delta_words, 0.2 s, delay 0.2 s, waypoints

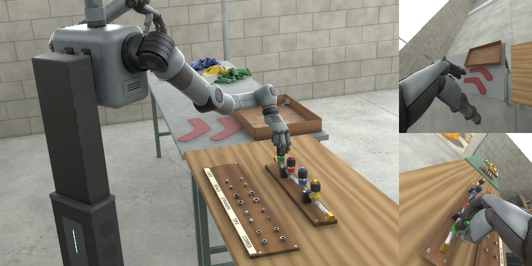R 271 737 1830, 0 100 -1, 26 -1 -97, 39, tips 17 19 124, 26 74 124, 6 75 124, -13 41 66. L -218 310 2187, 0 100 0, -61 0 -79, 96, tips 17 13 122, 29 -106 123, 6 -107 125, -18 -107 121. Base. Camera 841, -2 34 94, 100 7 0

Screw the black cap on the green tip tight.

R left 1 down 1 near 1 ccw 16 close 10t500505499i500497500m500494500r500500500 L up 1 B500500500
